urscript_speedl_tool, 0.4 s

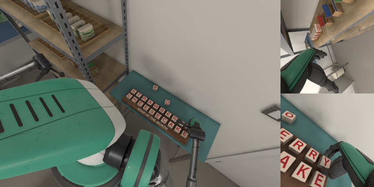R 366 832 252, 1 100 1, 58 -2 81, 31, tips 15 23 124, 23 69 125, 6 69 125, -10 43 56, -22 42 51. L -587 659 522, -69 70 -20, 1 -27 -96, 96, tips 15 12 123, 21 -106 124, 4 -106 125, -13 -107 122, -28 -104 102. Base. Camera 879, 4 85 52, 100 -5 0

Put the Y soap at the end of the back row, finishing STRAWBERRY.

speedl(in_tool([0.001, 0.000, 0.010, 0.00, 0.00, 0.00]), a=5) # right
rq_move(212) # right
set_thumb([0.000, 0.000, 0.000]) # right
set_index([0.000, 0.000, 0.000]) # right
set_middle([0.000, 0.000, 0.000]) # right
set_ring([0.000, 0.000, 0.000]) # right
set_little([0.000, 0.000, 0.000]) # right
speedl(in_tool([0.000, 0.000, 0.000, 0.00, 0.00, 0.00]), a=5) # left
rq_move(0) # left
set_thumb([0.000, 0.000, 0.000]) # left
set_index([0.000, 0.000, 0.000]) # left
set_middle([0.000, 0.000, 0.000]) # left
set_ring([0.000, 0.000, 0.000]) # left
set_little([0.000, 0.000, 0.000]) # left
set_base([0.000, 0.000, 0.000])
